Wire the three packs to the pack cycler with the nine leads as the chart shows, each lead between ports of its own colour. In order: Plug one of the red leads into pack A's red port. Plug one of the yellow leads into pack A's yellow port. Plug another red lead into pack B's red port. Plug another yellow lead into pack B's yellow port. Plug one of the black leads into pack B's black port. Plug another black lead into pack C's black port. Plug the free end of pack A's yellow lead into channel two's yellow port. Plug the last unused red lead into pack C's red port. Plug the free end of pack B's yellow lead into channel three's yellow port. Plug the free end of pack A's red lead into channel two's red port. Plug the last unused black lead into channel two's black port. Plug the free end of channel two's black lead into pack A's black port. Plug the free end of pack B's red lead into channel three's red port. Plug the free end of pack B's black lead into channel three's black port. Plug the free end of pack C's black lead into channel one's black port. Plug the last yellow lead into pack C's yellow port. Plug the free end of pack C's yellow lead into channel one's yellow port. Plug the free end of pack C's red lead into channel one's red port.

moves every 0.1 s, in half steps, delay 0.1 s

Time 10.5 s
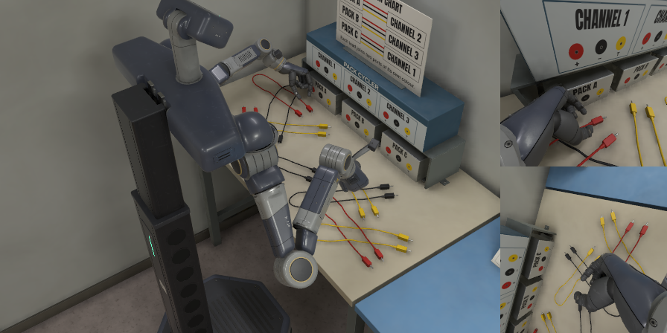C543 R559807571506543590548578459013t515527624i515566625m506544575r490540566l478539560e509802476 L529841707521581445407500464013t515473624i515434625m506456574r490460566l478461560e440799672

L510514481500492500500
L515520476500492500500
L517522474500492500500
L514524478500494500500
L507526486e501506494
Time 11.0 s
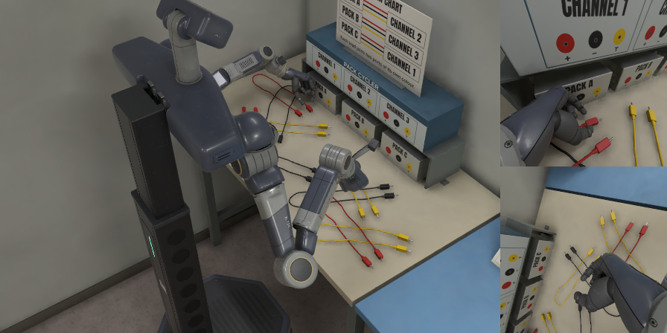C543 R559807571506543590548578459013t515527624i515566625m506544575r490540566l478539560e509801476 L533845702524581446409500459013t515473624i515434625m506456574r490460566l478461560e439803668

L502522491500498500500
L499516494
L499508496
hold
Li500499500
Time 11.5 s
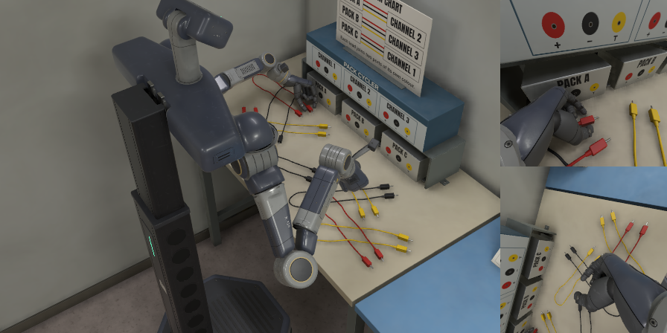C543 R558807571506543590548578459013t515527624i515566625m506544575r490540566l478539560e509802476 L534850700525581447410500457013t515473624i515434625m506456574r490460566l478461560e439805667

L500504498
Lt499500500
hold
Lt499496500i500503500
L497502497t499495500i500504500
Li500505500
Lt499495500i500505500
L498500498t499495500i500505500
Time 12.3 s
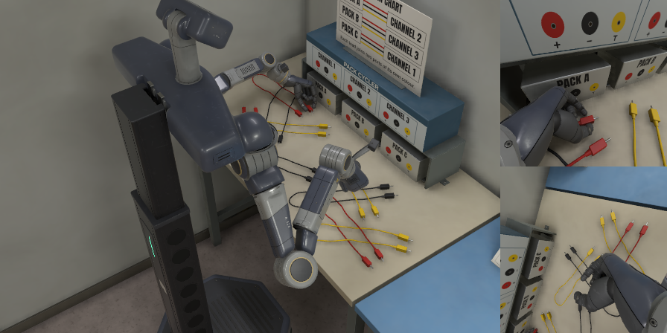C543 R559807571506543590548578459013t515527624i515566625m506544575r490540566l478539560e509802477 L534850700525581447410500457008t516470625i516437625m506456574r490460566l478461560e439805667

Lt499495500i501505500
Lt499495500i501506500
L495494503t499493498i501507498m500500499r500500499l501500499
L494484510t500487495i502513495m500500497r500500497l501500497
L491470516t501484494i502516493
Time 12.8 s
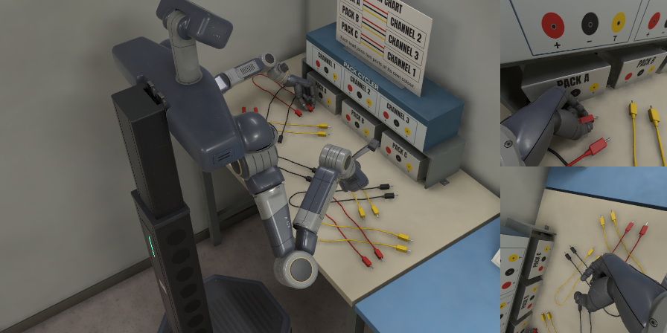C543 R559807571506543590548578459013t515527624i515566625m506544575r490540566l478539560e509802476 L534849700525581447410500457003t516467625i516442626m506456574r490460566l479461560e439805667

L486460520498494502500t501490496i501509496m500500497r500500497l501500497
L484448518495478505500t501492497i501507497m500500497r500500497l501500497
L485440514490460509500t501492498m500500497
L485436506484444512500t501491498i501509498m500500497r500500497l500500498
L484438502481434515500t501489497i502510497m500500497r500499497l500500498e467508491
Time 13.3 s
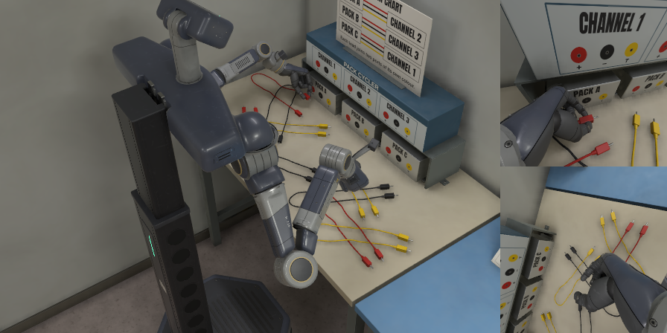C543 R559807571506543590548578459013t515527624i515566625m506544575r490540566l478539560e509802476 L531838705531580448418494443002t516466624i516442625m506456569r490460561l479461555e434804668

L482454502478428513500t501487496i502512496m500500497e477510489
L482476502476426512500t502486495i503514494m500500497r500499498l500499498e490514484
L482492502475426508500t502484495i502516494m500500497r500499498e502516481
L482500502475428506500t503482494i503517493m500500497
L482510502472428504500m500499498r499499499l500499499
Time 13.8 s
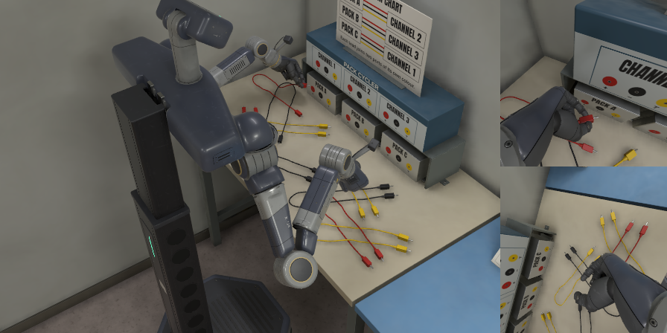C543 R559807571506543590548578459013t515527624i515566625m506544575r490540566l478539560e509801476 L527827707554575461473472408002t516466624i516442625m506456565r490459557l479460552e428808663

L482522502472428502500t502483494r499499499
L484544500475428499500i502518493l500499499
L488560501477434499500e517518474
L499550506481452498500
L513534511489470498500t502489496i501513495r500499499
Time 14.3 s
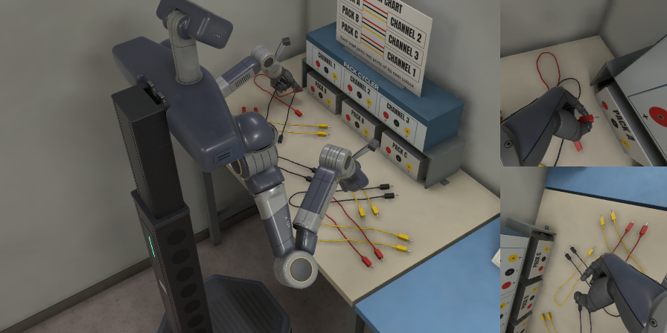C543 R559807571506543590548578459013t515527624i515566625m506544575r490540566l478539560e509802477 L523836709571569487534450420002t516465624i517442625m506455563r490458556l478459551e432814655

L520518514496486499500t502494498i500508497
L522506514t502493498r500499500
L515500511i501507498
L507500505
hold
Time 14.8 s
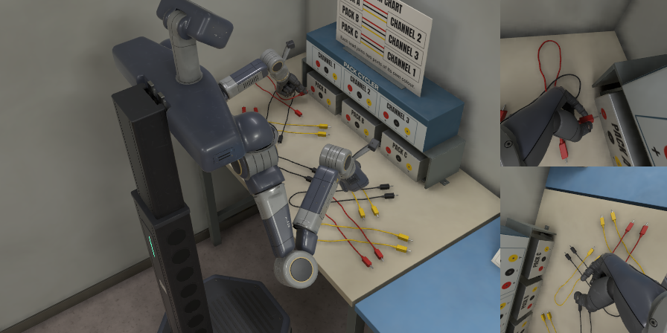C543 R559807571506543590548578459013t515527624i515566625m506544575r490540566l478539560e509802476 L528841713573568493544446428003t516466624i516442625m507455563r490457556l478459551e437812658

hold
hold
hold
hold
hold
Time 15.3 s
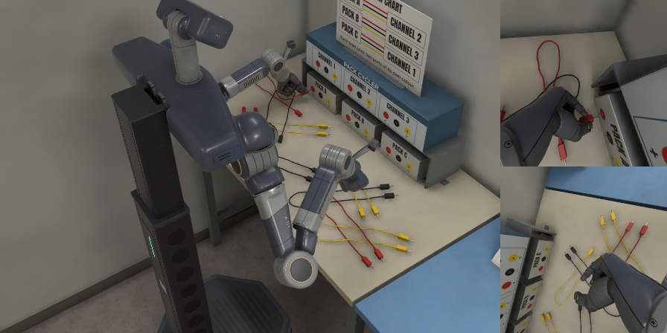C543 R559807571506543590548578459013t515527624i515566625m506544575r490540566l478539560e509802476 L529841713573568493543446428003t516466624i516441626m507455563r490457556l478459551e438812658

hold
L505500503497498505500
L510500506495498507500
L510498508497500505500
L510498506498500502500
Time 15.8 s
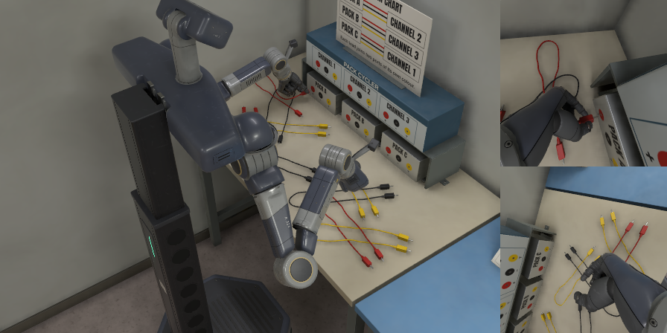C543 R559807571506543590548578459013t515527624i515566625m506544575r490540566l478539560e509802476 L530841714571570492546446430003t516466624i516441626m507455563r490457556l478459551e440810660

L507498505
L507498505
hold
Li502510497
Lt502490497i502512496
